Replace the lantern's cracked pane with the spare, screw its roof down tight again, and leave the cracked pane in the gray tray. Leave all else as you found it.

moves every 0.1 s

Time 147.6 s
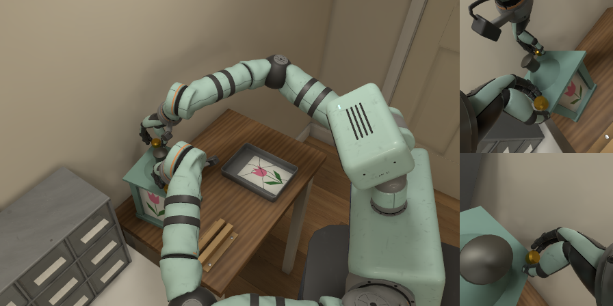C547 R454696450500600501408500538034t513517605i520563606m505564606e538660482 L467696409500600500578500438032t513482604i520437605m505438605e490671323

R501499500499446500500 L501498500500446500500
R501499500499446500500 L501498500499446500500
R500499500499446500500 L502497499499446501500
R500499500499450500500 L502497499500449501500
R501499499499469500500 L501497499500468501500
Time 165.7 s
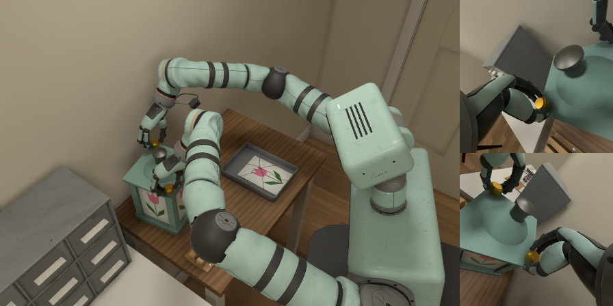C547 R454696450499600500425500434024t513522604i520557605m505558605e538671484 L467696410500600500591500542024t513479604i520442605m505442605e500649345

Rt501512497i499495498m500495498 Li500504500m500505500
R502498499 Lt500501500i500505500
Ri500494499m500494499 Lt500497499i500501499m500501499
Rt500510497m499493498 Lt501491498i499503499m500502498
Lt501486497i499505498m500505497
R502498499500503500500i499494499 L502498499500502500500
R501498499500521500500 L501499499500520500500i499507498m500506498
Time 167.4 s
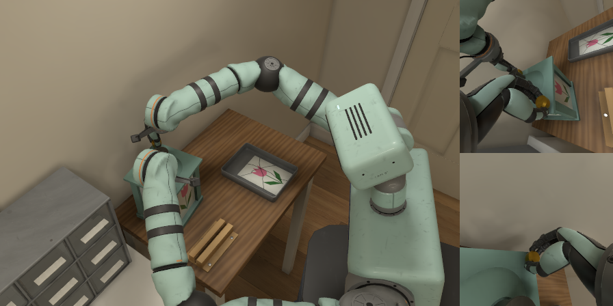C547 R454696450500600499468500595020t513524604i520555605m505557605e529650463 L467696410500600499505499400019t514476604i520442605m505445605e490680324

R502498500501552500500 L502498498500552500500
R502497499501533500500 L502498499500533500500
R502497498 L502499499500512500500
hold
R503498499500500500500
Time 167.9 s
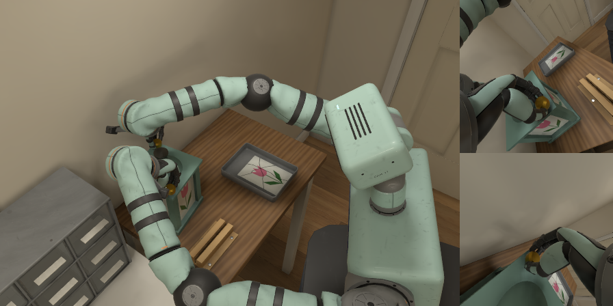C547 R454696450499600500517500598020t512523604i520554605m505557605e523650447 L467696410500600500456500410019t512476604i520443606m505445605e491679334

R502498499 L502498498500500500500
hold
hold
hold
R503498499500499500500t502510498i499497499m501496499 L503499498500499500500t501492498i499507498m500505498
R504498498500495500500t501504500i500499500m500498500 L503499498500495500500t500497499i500503499m500502499
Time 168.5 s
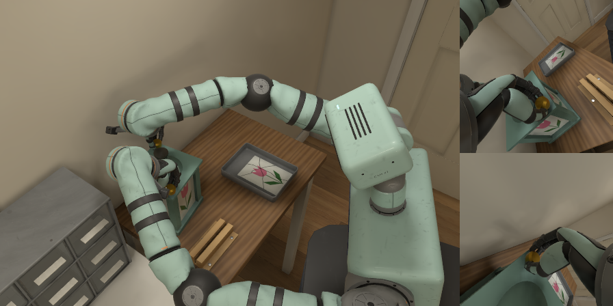C547 R454696450500600500517500599020t512523604i520554605m505557605e523650447 L467696410500600501457500410019t512476604i520443606m505445605e491679333

R504499499500479500500t500499500i500501500m500501500 L503499498499479500500t500501500i500499500m500499500
R503499499500461500500i500501500 L503499498499461500500i500498500m500499500e497508475
R503499499500451500500t498498500i500502500m500502500 L502499498500451500500t501502500i500498500m500498500
R502499500500447500500t499498500i500502500m500503500 L501499499501447500500t501502500i500498500m500498500
R501499500500446500500t499496500i500503500m500504500 L501499500501446500500t501505500i500495500m500495500
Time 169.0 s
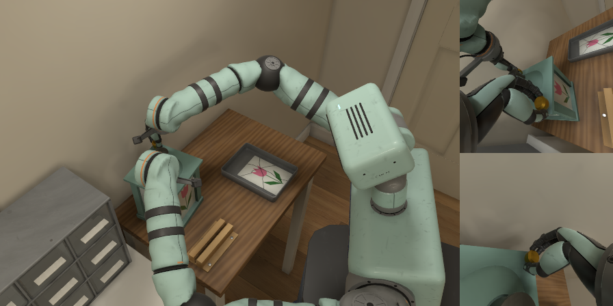C547 R454696450500600501448499585025t513521604i520557605m505559605e532651469 L467696409500600499527500404025t511478604i521441605m505442605e490679321

R501499500499445500500i500503500m500503500 L502499500500446500500i499496500m500495500e500478501
R501499500499445500500t500497500i500504500 L502498500500446500500t501504501
R501498500500445500500i500503500 L501498501501445500500
R502498500500446500500 L501498500500446500500
R501499500499446500500t500499500i500501500m501501500 L501498499499446500500
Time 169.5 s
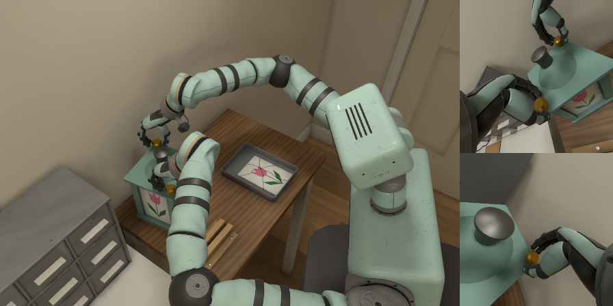C547 R454696450500600501400500498032t512517604i520562605m505562605e542663486 L468696410501600500597499475034t512483605i520437606m505437605e492662329

R500498500499446500500i500501500 L501498499499446501500i500501500
R500498500499449500500 L501497499500449501500
R501499499499468501500 L501496499500469501500
L502497498499490500500
L502498497500498500500
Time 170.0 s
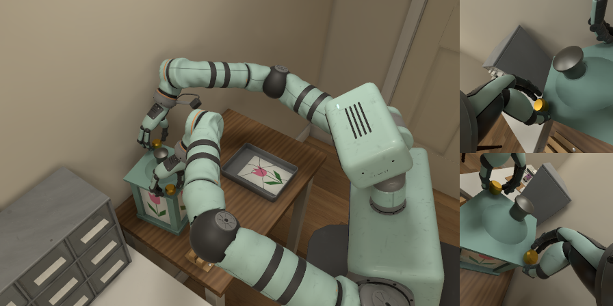C547 R454696450499600500425499434034t512517604i520563605m506563605e539671485 L467696410500600500591500542034t512484605i520438605m505437605e500648345

R501498497500500500500
hold
hold
hold
hold
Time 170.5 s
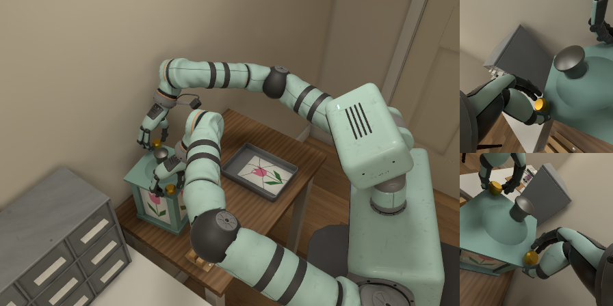C547 R454696450499600500425499434034t512517604i520563605m506563605e539671485 L467696410500600500590500543034t512484605i520438605m505437605e500648345

hold
R500498499 L501499498
R500499499
hold
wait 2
Rt500505500i500494500m500495500 Lt500494500i500506500m500506500
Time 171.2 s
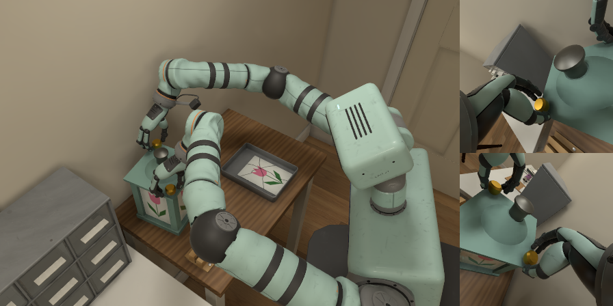C547 R454696450499600500425499434033t512517604i520562605m506563605e539671485 L467696410500600500590500543034t512483605i520438606m505437605e500648345

Rt500510500i500489500m500489500 Li500511500m500511500
Rt501504500i500498500m500499500 Lt500494500i500506500
Rt501507499i499499499m500499499 Lt500499500i500506500m500505500
Rt501511497i499498498m500499498 Lt500496499i500502499m500500499
Rt501512497 Lt501491497i499505498m500502498
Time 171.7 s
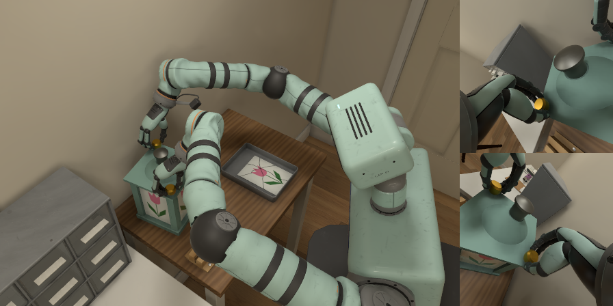C547 R454696450499600500425499434022t512522604i520557605m506557604e539671485 L467696410500600500590500543022t512480605i520446606m505445605e500648345

Rt501513497i499495499m499495499 Lt501488497i499505498m500503498
Ri499494499 Lm500504499
R501498498500512500500 L501498498500512500500i499506499m500504499
R501498498501533499500 L501499498500533500500t501489498
R501498498500546500500t502512497 L501499498500546500500e478536463
R501498498500550501500 L501499498500550500500t501488497i499507498m500505498
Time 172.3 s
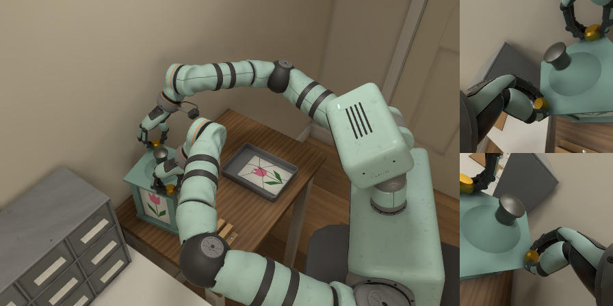C547 R454696450500600501404500471020t511523604i520556605m505555604e542666487 L468696410500600500600500502020t513478605i520445606m505445605e494656335

R501498498500551500500t503512497 L501499498500551500500t500487496i499508497
R500498498500551500500 L501499498500551500500m500506497
R501498498500551501500 L501499498500551500500m500506498
R501498499500551500500e479479467 L500499498500551499500
R501497499501540500500 L500498499501540499500
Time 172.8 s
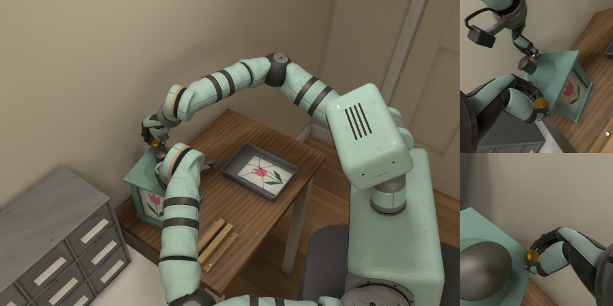C547 R454696450500600499422500563020t511523604i520556605m505555604e536655477 L468696410500600499557499418020t514477604i520445605m506445605e490675321

R501497499501519500500 L501498499502519500500
hold
L502498500
R502498500501500500500
hold
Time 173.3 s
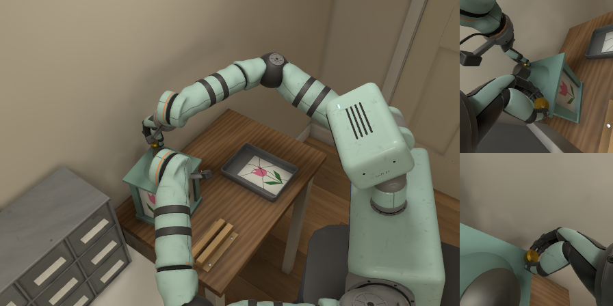C547 R454696450499600500434499575020t512523604i520557605m505555604e534652473 L467696409499600501543501410020t514477604i520445605m506445605e490677320

hold
R501498500500513500500t504514496i499493498m500496498 L502498499499514500500t498485496i498510497m499507497
R501498500500525500500i499492498 L502498499499525500500
R501497499500518500500t504516495i499491498m500495498 L501498499500518500500
hold
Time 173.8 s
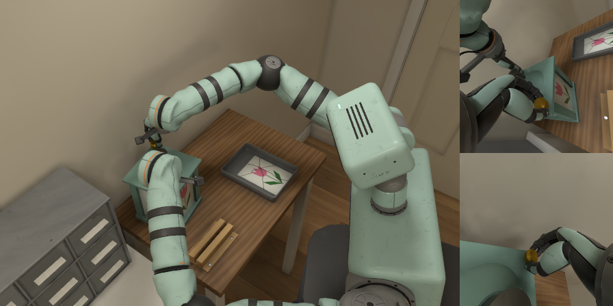C547 R454696450500600500453500588019t511523604i520556605m505554603e531650467 L467696410500600500521500402019t514477604i520445605m504446605e490679321

L502498499500501500500
hold
R501498500
R501498500500503500500 L501498499500502500500
R501498500500514500500 L501498499500514500500
